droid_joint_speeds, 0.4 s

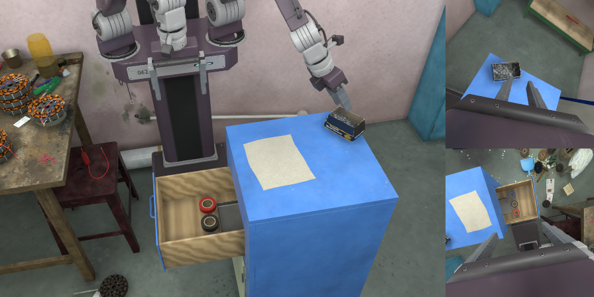R joints -26 32 62 0 85 26, 453 3 538, 0 0 -100, 0 -100 0, 110. L joints 20 36 89 -37 47 109, 470 462 432, 5 49 -87, 96 22 18, 36. Torso joints 653. Camera 1362 4 1207, -71 8 -70, 16 99 -5

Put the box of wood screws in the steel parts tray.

[0.00, -0.01, 0.01, 0.00, 0.00, 0.00, 0.00, -0.06, 0.64, -0.76, -0.12, 0.55, 0.68, 0.70, 0.000]
